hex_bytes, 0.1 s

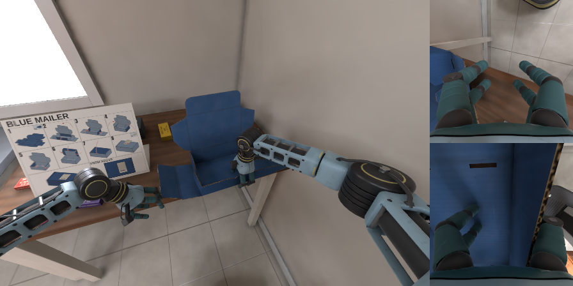R 111 566 407, -1 100 4, 31 4 -95, 59, tips 18 -43 130, 19 32 131, -19 33 131, -19 -44 130. L -218 550 275, 42 89 17, -82 46 -34, 49, tips 19 36 132, 19 -29 132, -19 -27 132, -19 30 132. Base. Head 4 42. Camera 1360, 0 67 74, 100 0 0

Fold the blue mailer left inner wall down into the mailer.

80080080080080080098980080080080080080080080080080080080078175578A7F18088124258008008008008008008007C37FE800800800800800800800800
